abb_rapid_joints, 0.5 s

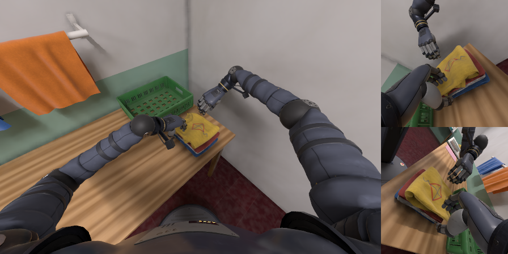R joints 75 24 -78 48 121 -84 -111, 617 -123 130, 14 21 -97, -57 81 10, 43, tips 15 18 124, 21 76 125, 4 76 125, -13 76 122, -28 79 109. L joints 38 34 -52 122 36 -69 18, 477 35 130, 16 -7 -98, -68 72 -16, 43, tips 15 -18 124, 21 -76 125, 4 -76 125, -13 -76 122, -28 -78 110. Torso joints 697. Base. Head -3 52. Camera 125 -4 622, 62 -3 -79, -5 -100 0
T_ROB_R: MoveAbsJ [75.3,24.1,-78.0,47.6,120.8,-84.4,-110.8], vmax, fine, tool0;
T_ROB_R: g_MoveTo 43.1;
T_ROB_R: Set_thumb [14.9,17.8,124.2];
T_ROB_R: Set_index [21.0,75.5,125.3];
T_ROB_R: Set_middle [4.0,76.1,125.1];
T_ROB_R: Set_ring [-12.8,76.3,121.7];
T_ROB_R: Set_little [-27.7,78.8,109.2];
T_ROB_L: MoveAbsJ [37.8,33.5,-52.0,121.6,35.7,-69.1,18.3], vmax, fine, tool0;
T_ROB_L: g_MoveTo 43.1;
T_ROB_L: Set_thumb [14.9,-17.9,124.0];
T_ROB_L: Set_index [21.2,-75.8,125.4];
T_ROB_L: Set_middle [3.6,-76.2,125.5];
T_ROB_L: Set_ring [-12.9,-76.2,122.0];
T_ROB_L: Set_little [-27.7,-78.5,109.6];
Set_torso [697.2];
Set_base [0.0,0.0,0.0];
Set_head [-3.0,51.9];

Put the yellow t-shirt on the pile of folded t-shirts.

T_ROB_R: MoveAbsJ [75.8,32.9,-77.9,63.5,119.1,-78.3,-98.1], vmax, fine, tool0;
T_ROB_R: g_MoveTo 50.5;
T_ROB_R: Set_thumb [14.9,14.8,124.2];
T_ROB_R: Set_index [21.1,79.1,125.3];
T_ROB_R: Set_middle [4.0,79.4,125.1];
T_ROB_R: Set_ring [-12.8,80.7,121.7];
T_ROB_R: Set_little [-27.7,82.0,109.3];
T_ROB_L: MoveAbsJ [42.6,26.7,-53.8,122.2,34.0,-81.8,24.9], vmax, fine, tool0;
T_ROB_L: g_MoveTo 51.1;
T_ROB_L: Set_thumb [14.9,-14.5,124.0];
T_ROB_L: Set_index [21.2,-79.4,125.4];
T_ROB_L: Set_middle [3.6,-80.4,125.5];
T_ROB_L: Set_ring [-12.9,-79.4,122.0];
T_ROB_L: Set_little [-27.8,-82.6,109.6];
Set_head [-2.9,51.9];
